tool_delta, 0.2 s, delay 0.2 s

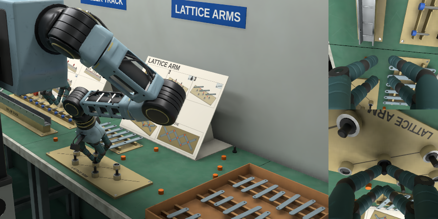R -205 615 1368, 18 91 38, -90 0 44, 3, tips 18 -8 131, 19 11 131, -19 5 131, -19 -7 131. L -395 531 1664, 10 99 -10, 68 0 73, 14, tips 19 15 131, 19 -15 131, -19 -15 131, -19 15 131. Base. Camera 662, 0 32 95, 100 -1 0

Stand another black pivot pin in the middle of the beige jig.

R500500500500500500505t500496500i500503500m500503500r500497500 L500500500500500500501t500500500i500500500m500500500r500501500 B500500500
